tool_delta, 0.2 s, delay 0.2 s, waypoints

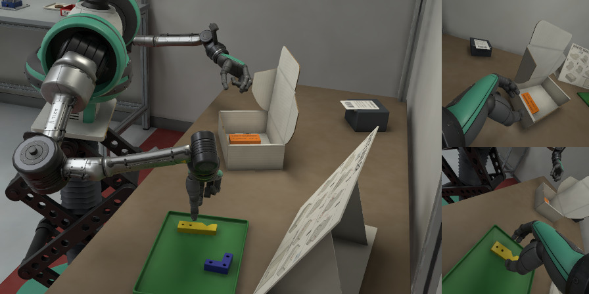R -30 680 1066, -3 100 -2, 2 2 100, 47, tips 15 15 124, 24 78 125, 7 78 125, -10 40 66, -21 39 60. L 68 609 1684, -8 57 -82, -100 -3 7, 35, tips 15 -22 124, 24 -72 126, 6 -72 126, -10 -40 66, -21 -39 60. Base. Camera 748, 2 44 90, 100 -4 0

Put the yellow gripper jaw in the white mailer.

R499500541500500498493t500502500i500499500m500499500r500500500l500500500 L500500501500500500501t500500500m501500500r501501500l501500499 B500500500
